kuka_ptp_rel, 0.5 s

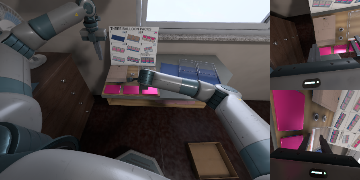R joints 70 7 -85 105 -153 89 -11, 647 127 43, 68 18 -71, 68 19 71, 42. L joints 93 57 -78 94 -87 105 -127, 610 412 185, 0 0 -100, 26 -96 0, 0. Torso joints 584. Base. Head 18 50. Camera 129 26 544, 61 19 -77, 30 -95 0

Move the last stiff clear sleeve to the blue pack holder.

R: PTP_REL {A1 -0.06, A2 0.19, A3 0.23, A4 -0.12, A5 0.21, A6 -0.42, A7 -0.03}
R: GRIP(1.9)
